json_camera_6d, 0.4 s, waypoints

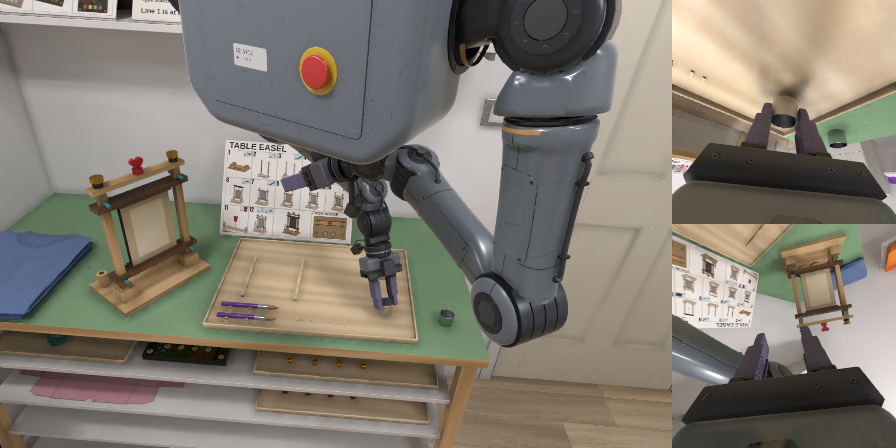R -81 -92 930, -71 13 69, -61 38 -69, 46. L 125 197 1125, 15 98 14, 89 -20 41, 34. Base. Camera 1593, 5 -85 -52
{"right": {"position": [-0.081, -0.092, 0.930], "rotation": [0.358, 0.915, 0.188, -0.610, 0.381, -0.695], "gripper": 0.046}, "left": {"position": [0.125, 0.197, 1.125], "rotation": [-0.424, -0.065, 0.903, 0.893, -0.196, 0.405], "gripper": 0.034}, "base": [0.000, 0.000, 0.000]}

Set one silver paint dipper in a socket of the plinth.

{"right": {"position": [-0.081, -0.092, 0.930], "rotation": [0.358, 0.915, 0.188, -0.610, 0.382, -0.694], "gripper": 0.046}, "left": {"position": [0.133, 0.061, 1.043], "rotation": [-0.425, -0.065, 0.903, 0.893, -0.195, 0.406], "gripper": 0.000}, "base": [0.000, 0.000, 0.000]}
